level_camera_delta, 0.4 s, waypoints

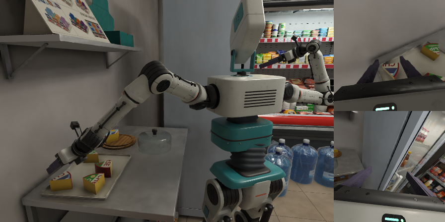R 633 32 1307, -58 36 73, 72 -19 67, 128. L -437 416 733, -70 61 37, 47 1 88, 77. Base. Camera 525, 0 25 97, 100 1 0

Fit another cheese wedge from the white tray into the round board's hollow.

R500500500 L505504509500451499500 B500500500
